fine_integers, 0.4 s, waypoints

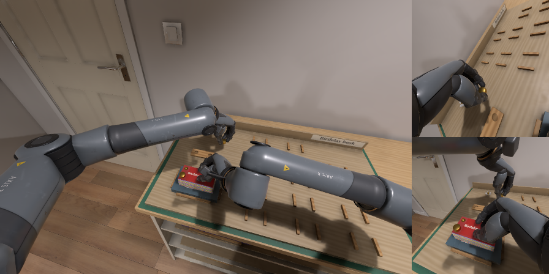R 457 25 93, 14 60 -79, 97 -23 0, 14, tips 17 32 124, 25 62 124, 6 62 124, -13 40 66. L 616 -52 94, 0 0 -100, -66 75 0, 12, tips 17 -32 123, 25 -61 124, 6 -59 124, -13 -40 59. Base. Camera 133 2 559, 73 2 -68, 3 -100 0
45687,2464,9274,-20718,-16333,-7113,1385,1709,3178,12396,2488,6215,12447,560,6212,12435,-1312,4032,6637,61650,-5208,9381,11113,-29370,18,1194,1707,-3169,12292,2480,-6117,12403,560,-5909,12391,-1328,-4047,5925,0,0,0

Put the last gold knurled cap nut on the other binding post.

45682,2464,9022,-20745,-16311,-7044,1489,1703,3178,12412,2477,6197,12441,560,6460,12590,-1314,4047,6702,55780,1219,11248,11290,-29309,-93,0,1799,-4187,11988,2485,-5683,12303,560,-5507,12217,-1333,-4186,5691,0,0,2
